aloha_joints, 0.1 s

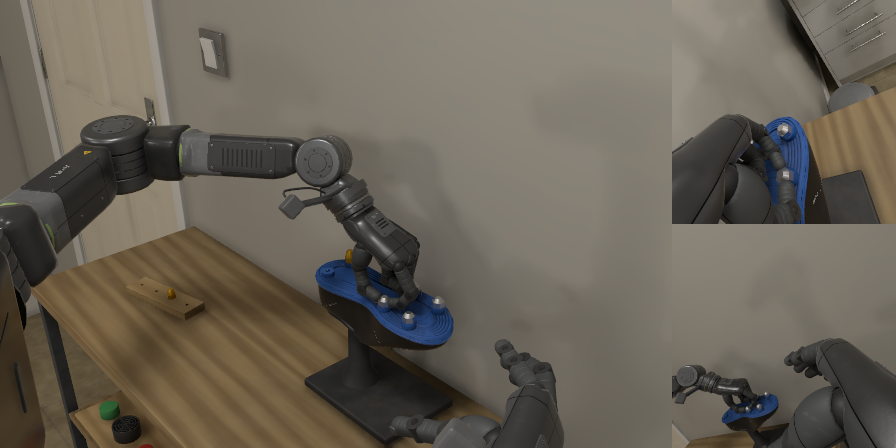R joints 38 38 -14 108 -77 53 -146, 462 -99 356, -21 95 -22, 93 26 25, 96, tips 15 -12 123, 21 106 124, 4 106 125, -13 107 122, -28 104 102. L joints 102 63 -100 92 110 -55 -27, 517 296 203, 0 1 -100, -65 76 0, 4, tips 18 -34 106, 19 -60 107, 7 -45 63, -10 -43 56, -22 -41 51. Torso joints 300. Base. Camera 246 -622 785, 20 88 -43, 97 -24 -6
[1.784, 1.105, -1.752, 1.599, 1.919, -0.956, -0.470, 0.04, 0.018, -0.034, 0.106, 0.019, -0.060, 0.107, 0.007, -0.045, 0.063, -0.010, -0.043, 0.056, -0.022, -0.041, 0.051, 0.664, 0.657, -0.250, 1.894, -1.342, 0.929, -2.546, 1.00, 0.015, -0.012, 0.123, 0.021, 0.106, 0.124, 0.004, 0.106, 0.125, -0.013, 0.107, 0.122, -0.028, 0.104, 0.102, 0.300, 0.000, 0.000, 0.000]

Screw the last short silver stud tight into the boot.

[1.675, 0.995, -1.609, 1.362, 2.143, -1.236, -1.042, 0.00, 0.018, -0.038, 0.104, 0.019, -0.056, 0.105, 0.007, -0.044, 0.063, -0.010, -0.043, 0.056, -0.021, -0.041, 0.051, 0.667, 0.657, -0.249, 1.894, -1.342, 0.930, -2.543, 1.00, 0.015, -0.012, 0.123, 0.021, 0.106, 0.124, 0.004, 0.106, 0.125, -0.013, 0.107, 0.122, -0.028, 0.104, 0.102, 0.299, 0.000, 0.000, 0.000]
